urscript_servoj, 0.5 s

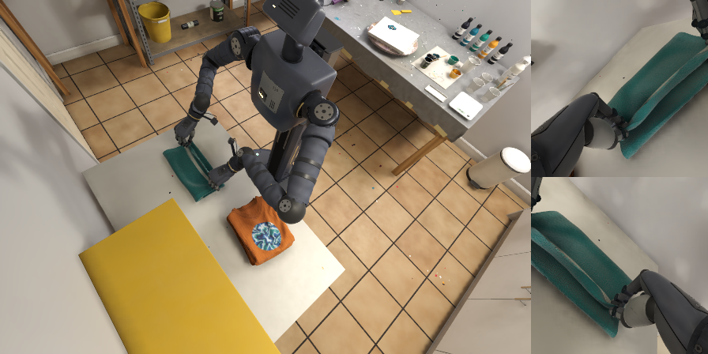R joints 4 47 -37 131 9 -65 46, 425 -180 38, 14 3 -99, 97 20 14, 0, tips 18 37 125, 21 52 126, 8 50 126, -13 47 121, -27 49 109. L joints 71 35 -115 126 9 -77 101, 422 65 37, 14 -3 -99, -97 21 -14, 0, tips 16 -39 125, 22 -52 126, 4 -49 126, -12 -47 122, -28 -49 109. Torso joints 695. Base. Camera 633 491 1040, -37 -28 -89, -78 61 13
servoj([0.0747, 0.8265, -0.6437, 2.2799, 0.1528, -1.1375, 0.7998]) # right
rq_move(255) # right
set_thumb([0.018, 0.037, 0.125]) # right
set_index([0.021, 0.052, 0.126]) # right
set_middle([0.008, 0.050, 0.126]) # right
set_ring([-0.013, 0.047, 0.121]) # right
set_little([-0.027, 0.049, 0.109]) # right
servoj([1.2473, 0.6088, -2.0012, 2.2061, 0.1499, -1.3364, 1.7668]) # left
rq_move(255) # left
set_thumb([0.016, -0.039, 0.125]) # left
set_index([0.022, -0.052, 0.126]) # left
set_middle([0.004, -0.049, 0.126]) # left
set_ring([-0.012, -0.047, 0.122]) # left
set_little([-0.028, -0.049, 0.109]) # left
set_torso([0.695])
set_base([0.000, 0.000, 0.0000])

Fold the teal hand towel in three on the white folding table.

servoj([0.0871, 0.8325, -0.6451, 2.2950, 0.1949, -1.1837, 0.7919]) # right
rq_move(113) # right
set_thumb([0.015, 0.010, 0.124]) # right
set_index([0.020, 0.081, 0.124]) # right
set_middle([0.003, 0.079, 0.124]) # right
set_ring([-0.012, 0.076, 0.122]) # right
set_little([-0.028, 0.081, 0.109]) # right
servoj([1.2541, 0.6106, -1.9924, 2.2187, 0.2022, -1.3393, 1.7506]) # left
rq_move(113) # left
set_thumb([0.015, -0.010, 0.124]) # left
set_index([0.020, -0.079, 0.125]) # left
set_middle([0.004, -0.082, 0.125]) # left
set_ring([-0.013, -0.079, 0.122]) # left
set_little([-0.028, -0.082, 0.109]) # left
